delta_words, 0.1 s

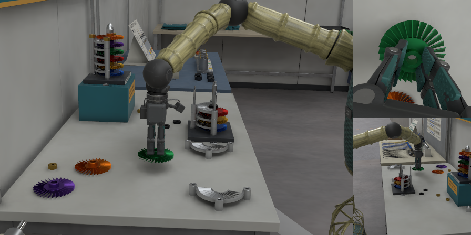R -48 505 1291, -1 100 1, -2 1 -100, 26. Base. Camera 579, 1 30 95, 100 -3 0

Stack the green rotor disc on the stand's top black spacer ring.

R right 24 up 27 away 37 tipaway 0 close 26 B500500500
